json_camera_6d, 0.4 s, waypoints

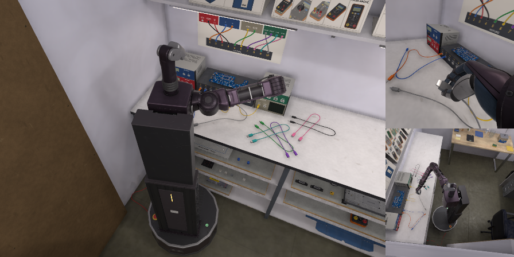R 216 -160 1642, -43 62 65, -9 -75 66, 11, tips 12 26 105, 19 50 104, 3 51 105, -11 48 103, -24 49 92. Base. Camera 2125, -3 -65 -76
{"arm": {"position": [0.216, -0.160, 1.642], "rotation": [-0.899, -0.227, -0.376, -0.086, -0.749, 0.657], "gripper": 0.011, "thumb": [0.012, 0.026, 0.105], "index": [0.019, 0.050, 0.104], "middle": [0.003, 0.051, 0.105], "ring": [-0.011, 0.048, 0.103], "little": [-0.024, 0.049, 0.092]}, "base": [0.000, 0.000, 0.000]}

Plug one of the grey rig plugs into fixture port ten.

{"arm": {"position": [0.232, -0.150, 1.655], "rotation": [-0.919, -0.248, -0.305, -0.015, -0.753, 0.658], "gripper": 0.000, "thumb": [0.014, 0.048, 0.097], "index": [0.018, 0.039, 0.100], "middle": [0.004, 0.042, 0.101], "ring": [-0.011, 0.047, 0.103], "little": [-0.023, 0.049, 0.092]}, "base": [0.000, 0.000, 0.000]}
